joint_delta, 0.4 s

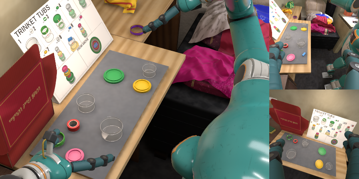R joints 32 82 50 141 -93 102 -57, 356 -346 428, 87 5 -49, 18 -96 22, 126, tips 0 -75 146, 12 74 147, -12 74 147. L joints 56 45 -5 111 -64 87 -120, 393 78 305, -17 -89 -43, -98 16 7, 126, tips 0 75 145, 12 -74 147, -12 -74 147. Torso joints 461. Base. Camera 97 584 1048, 22 -68 -70, -95 -32 1

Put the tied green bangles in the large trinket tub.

R500503492497496494500500 L501499499493501503496500 B518503500
